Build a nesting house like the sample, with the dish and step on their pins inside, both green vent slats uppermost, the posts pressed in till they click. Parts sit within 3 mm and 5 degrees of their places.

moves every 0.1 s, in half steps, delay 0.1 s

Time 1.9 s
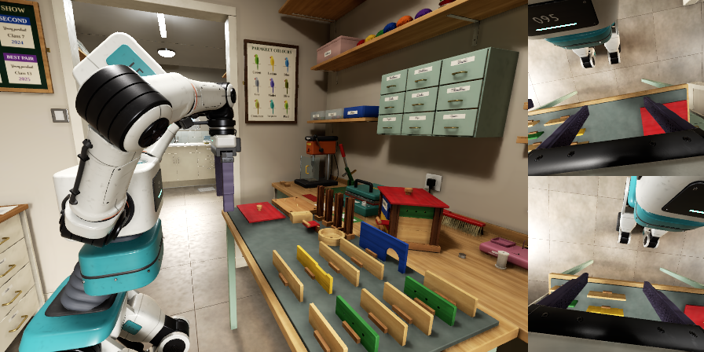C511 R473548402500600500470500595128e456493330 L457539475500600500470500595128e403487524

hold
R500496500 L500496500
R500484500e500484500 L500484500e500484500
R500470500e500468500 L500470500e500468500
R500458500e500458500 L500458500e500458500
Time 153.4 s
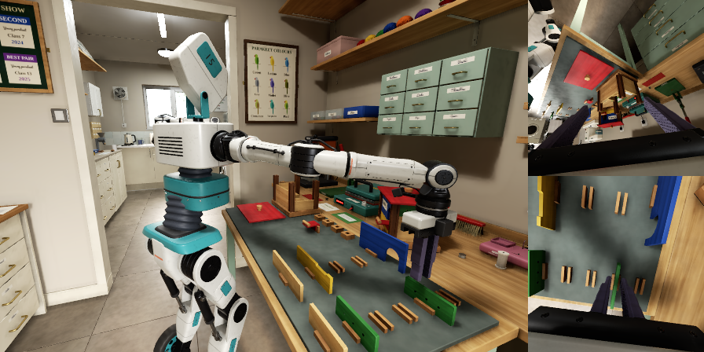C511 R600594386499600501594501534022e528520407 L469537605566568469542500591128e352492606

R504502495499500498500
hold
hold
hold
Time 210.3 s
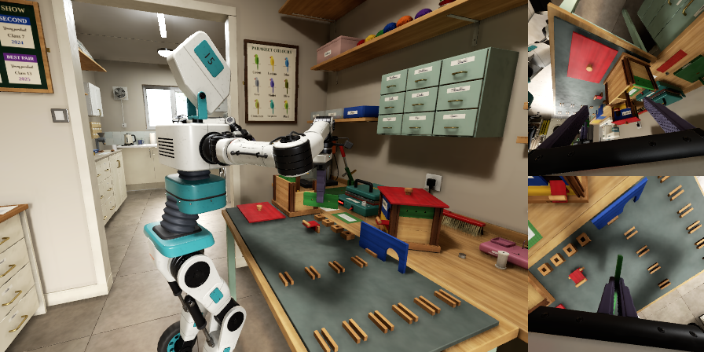C511 R550564459500600500461500408008e517516391 L489537591559568457559500581128e374493615

R502466626502468499500e581484601
R501466627502468499500e569478605
R502466626502470499500e559476612
R502468626502470499500e547476616
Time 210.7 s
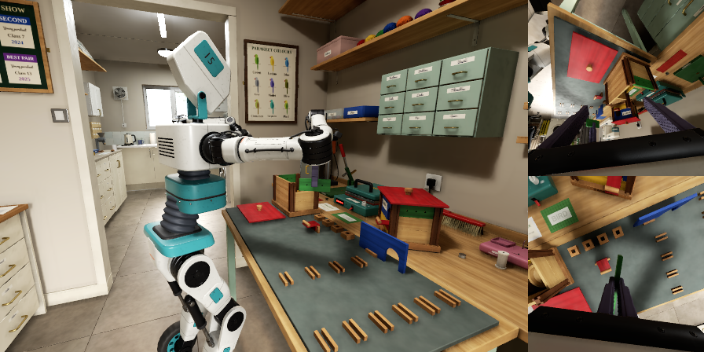C511 R550556487500600499483499401008e535512414 L489537591559568457559500581128e374493615

R502468626502468499500e534464617
R501470627502468499500e520448616
R504472628502468499500e508450616
R505480627502468499500e499468617
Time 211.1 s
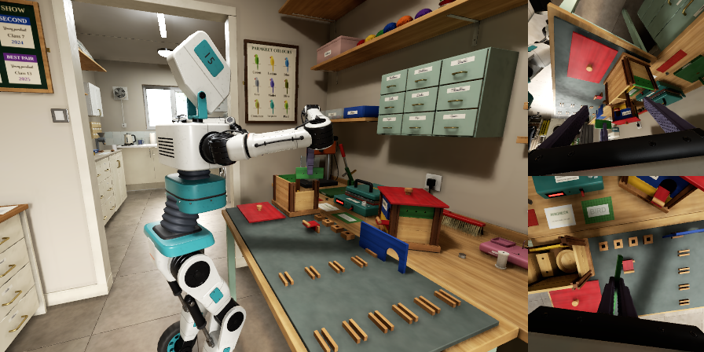C511 R551550514500600499507499400008e543504440 L489537591559568457559500581128e374493615

R503494624502470499500
R504522614503472498500
R503548596503476498500
R505558560502486499500
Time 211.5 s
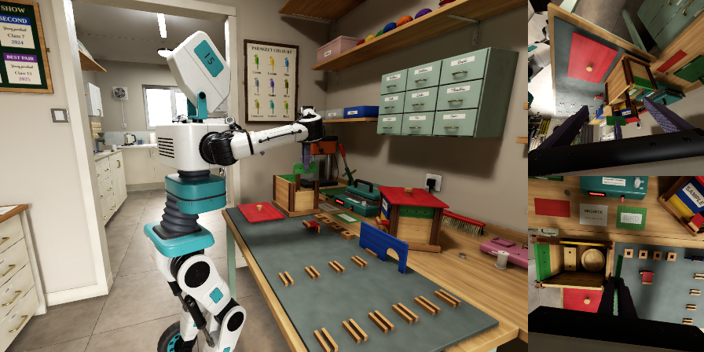C511 R551551540500600499529499404008e541500466 L489537591559568457559500581128e374493615

R505550527502494499500
R505530509
hold
hold
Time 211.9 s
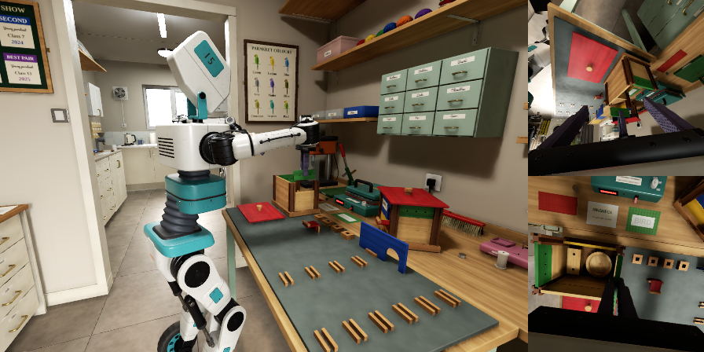C511 R551559546500600500533500406008e540504473 L489537591559568457559500580128e374493615

hold
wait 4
R500502500
R500506500
R500510500
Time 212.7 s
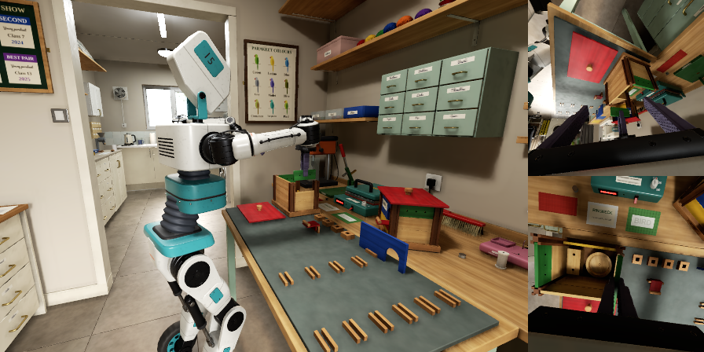C511 R551560546500600500533500406008e540504473 L489537591559568456559500580128e374493615

R500512500
R500512500
R500512500
R500512500
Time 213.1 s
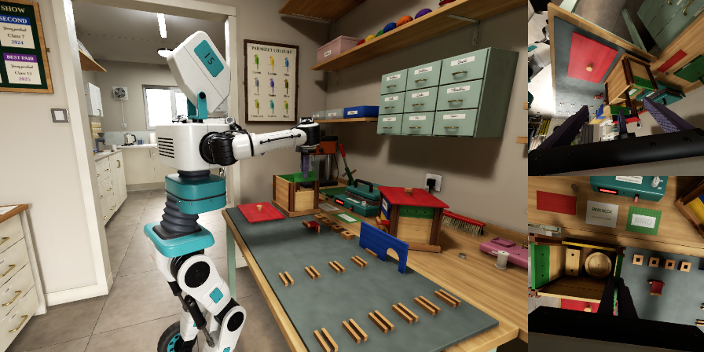C511 R551562546500600500533500406008e541505473 L489537591559568456559500580128e374493615

R500510500
R500510500
R500508500
hold
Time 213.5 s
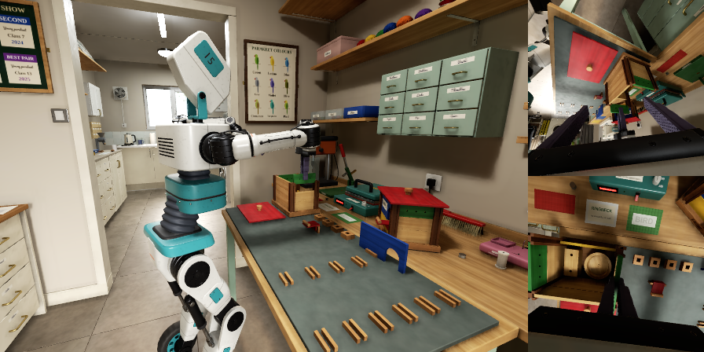C511 R551564546500600500533500406008e541506473 L489537591559568456559500580128e374493615

R500502500
hold
hold
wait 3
R500532500
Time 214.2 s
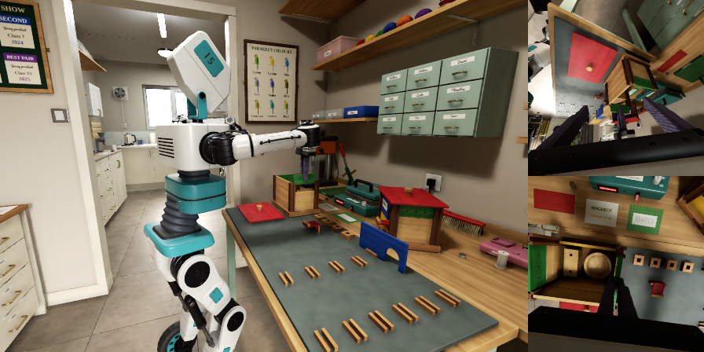C511 R551565546500600500533500406008e541507472 L489537591559568456559500580128e374493615

R500560500
R500554500
R500528500
R500512500
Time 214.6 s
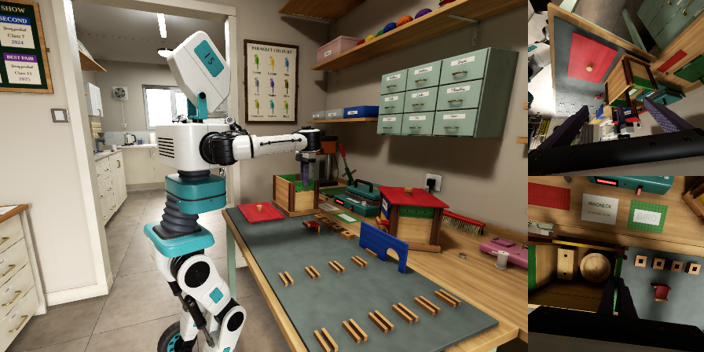C511 R551574546500600500533500406008e541511472 L489537591559568456559500580128e374493615

hold
hold
R500502500500498500514
hold
R500502500500500500500
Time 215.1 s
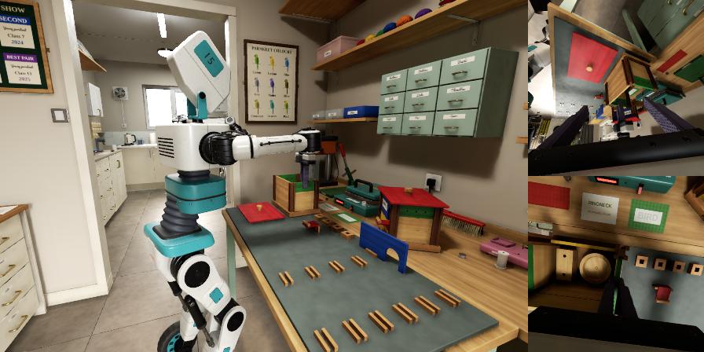C511 R551575546500600500533500406008e542512472 L489537591559568457559500580128e374493615

hold
R500496500
R500472500
R500444500
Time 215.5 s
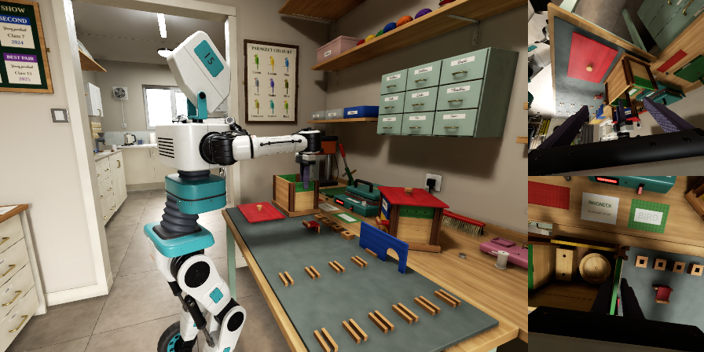C511 R551575546500600500533500406022e542512472 L489537591559568456559500580128e374493615

R500430500
R500434500
R500454500
R498474501
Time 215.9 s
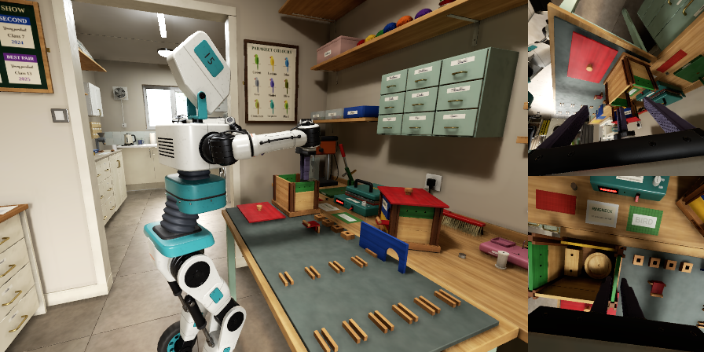C511 R552562546500600500533500406022e541506472 L489537591559568456559500580128e374493615

R500490500
hold
R500500500
hold
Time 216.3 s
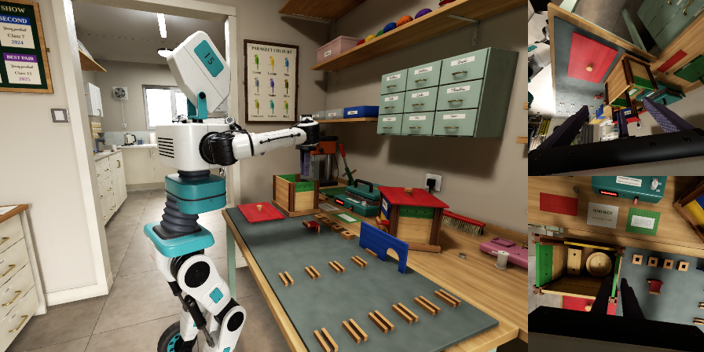C511 R551558546500600500533500406022e540504473 L489537591559568456559500580128e374493615

B500500501
B499500509
B498500524
B498500540
R498498504 L497500502 B497500553
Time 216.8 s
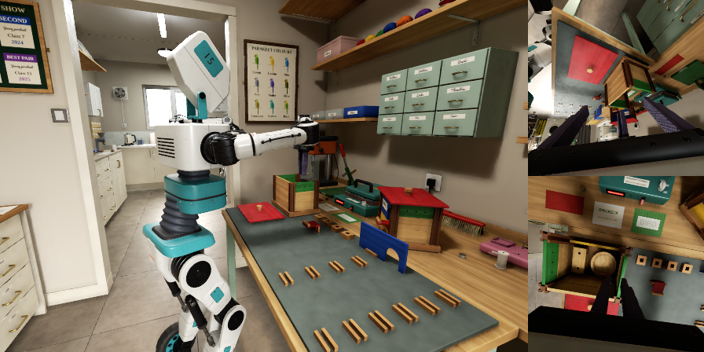C511 R548559552500600500538500407022e540504477 L484537594561568459555500583128e370493614

L497500502 B496500562
R498500501 B495500567
B495500567
L500500500 B496499561
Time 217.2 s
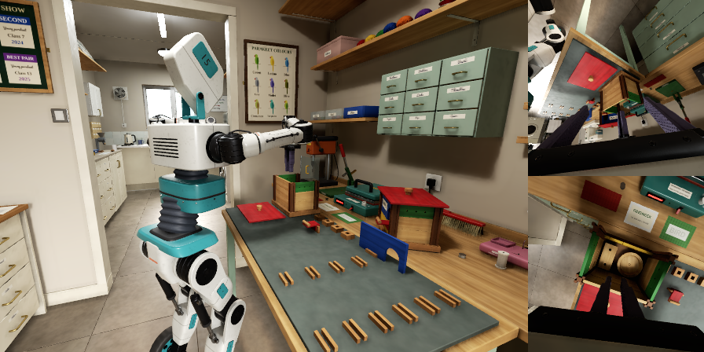C511 R532558575500600500555500416022e539504498 L461537603567568472539500592128e347493602

B497499551
B497500539
R502500499 L502500499 B498500523
L502500499
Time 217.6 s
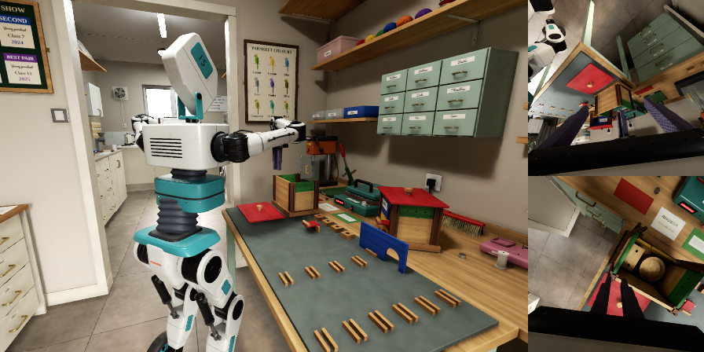C511 R518558589500600500566500425022e535504516 L443537607571568482525500597128e329493588

R503500498 L506500499
hold
R500500500
hold
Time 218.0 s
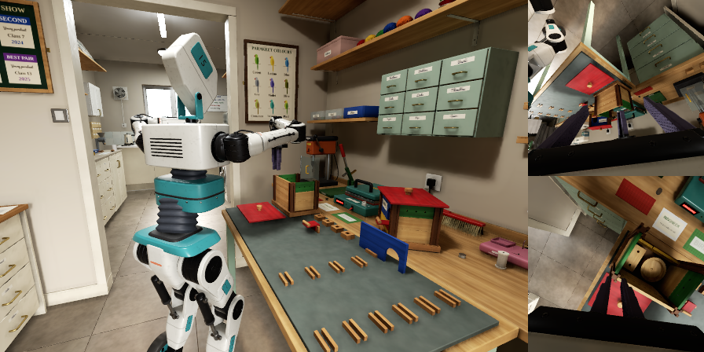C511 R518558589500600500566500425022e535504517 L444537607571568482525500597128e328493587

hold
hold
R507500477500502500540
R515500451500506500540
R529500415502510499540
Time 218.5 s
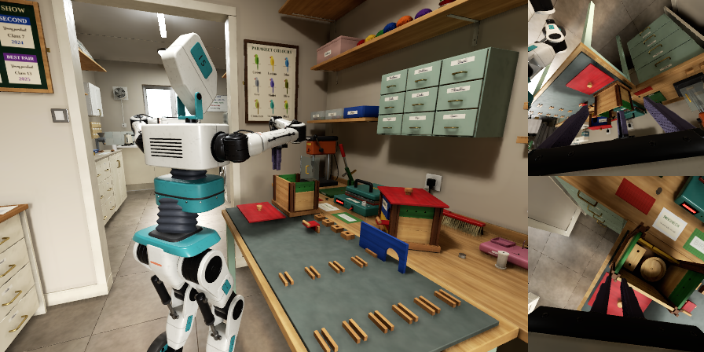C511 R518559587500600500566500425022e536504515 L443537607571568482525500597128e328493587

R538500387502514499538
R541504373500516500500
R540506372499516498500
R541508369499514498500
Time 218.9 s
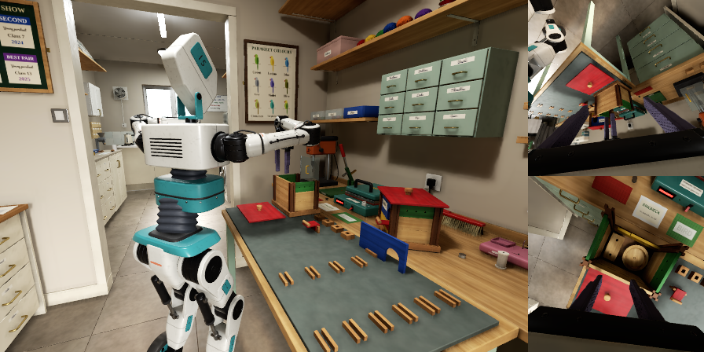C511 R526559565501600502558501419064e548506494 L443537607571568482525500597128e328493587

R541508369498514501500
R541510369498516501500
R542514371497516499500
R541530373497514499500
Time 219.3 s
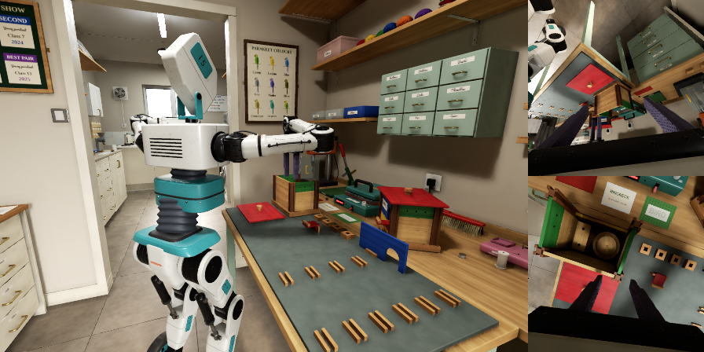C511 R535561537502600503549501413064e553510465 L443537607571568482525500597128e328493587

R540550379497514499500
R537574390499514498500
R532592400499512498500
R527602412499510498500e446514409 Le500500500
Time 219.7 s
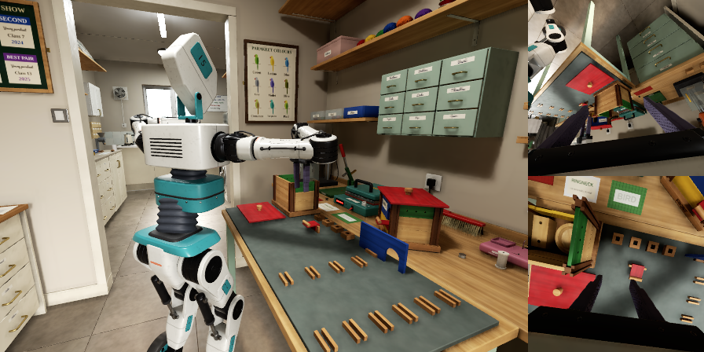C511 R543571511504600503539501408064e545516436 L443537607571568482525500597128e328493587

R525602425499508498500e452508431
R516584453e469502463
R506560478500502500500
R501530495
